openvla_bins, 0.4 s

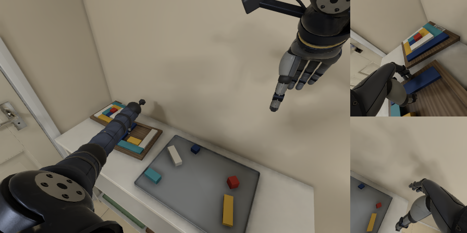R 232 -51 360, 0 77 63, 60 -50 62, 96, tips 15 -12 123, 21 106 124, 4 106 125, -13 107 122, -28 104 102. L -286 79 933, -1 76 65, 91 27 -31, 46, tips 15 -17 125, 24 -77 126, 6 -77 126, -10 -41 64, -22 -40 57. Base. Camera 1492, 0 -77 -64

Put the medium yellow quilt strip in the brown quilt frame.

128 128 128 128 128 128 255 128 128 128 128 128 128 128 128 128 128 128 128 128 128 128 149 117 97 127 151 147 122 128 128 128 128 128 128 128 128 128 128 129 129 129 128 129 128 128 128
